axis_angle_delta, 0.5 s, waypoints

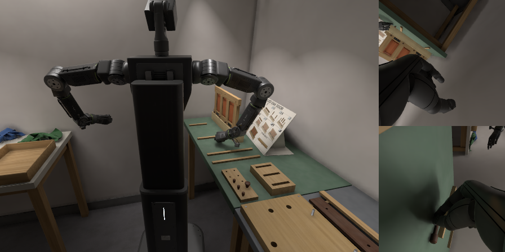R 321 -319 11, 72 1 -69, -1 100 0, 0, tips 12 32 105, 14 41 105, 5 37 62, -8 34 55, -18 33 50. L 387 444 157, 100 -2 -1, 2 91 42, 22, tips 12 -16 105, 12 -63 105, 6 -36 62, -8 -33 56, -18 -33 50. Base. Camera -882 -132 640, 92 1 -39, 1 -100 0

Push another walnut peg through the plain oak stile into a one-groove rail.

right position: -1.4 -0.1 2.3; rotation: 0.01 0.01 -1.00 0.5; gripper: 1.5; thumb: 0.0 -1.2 -0.1; index: -0.2 1.7 0.0; middle: 0.0 0.0 0.0; ring: 0.0 0.0 0.0; little: 0.0 0.0 0.0
left position: 0.0 0.0 0.0; rotation: -0.06 0.33 -0.94 0.9; gripper: 2.1; index: 0.0 0.0 0.0; middle: 0.0 0.0 0.0; ring: 0.0 0.0 0.0; little: 0.0 0.0 0.0
base: 0.0 0.0 0.1
